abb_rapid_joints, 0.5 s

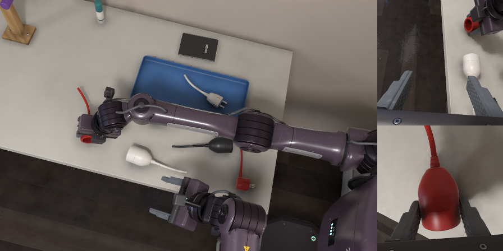R joints 78 1 -14 14 -25 -64 -75, 814 -184 839, 43 -1 -90, -87 -27 -41, 49. L joints 106 21 -89 108 -76 -30 173, 558 -28 972, 73 -18 -66, -10 -98 16, 72. Torso joints 588. Camera 516 218 1964, 2 -41 -91, -97 -23 8
T_ROB_R: MoveAbsJ [78.4,0.8,-14.5,14.0,-25.4,-63.5,-74.6], vmax, fine, tool0;
T_ROB_R: g_MoveTo 49.5;
T_ROB_L: MoveAbsJ [106.2,20.8,-89.3,107.7,-76.5,-30.3,172.9], vmax, fine, tool0;
T_ROB_L: g_MoveTo 72.0;
Set_torso [588.1];

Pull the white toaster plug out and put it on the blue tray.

T_ROB_R: MoveAbsJ [73.2,2.5,-17.1,24.8,-35.0,-71.0,-72.0], vmax, fine, tool0;
T_ROB_R: g_MoveTo 43.6;
T_ROB_L: MoveAbsJ [106.3,20.8,-89.2,107.7,-76.5,-30.2,172.9], vmax, fine, tool0;
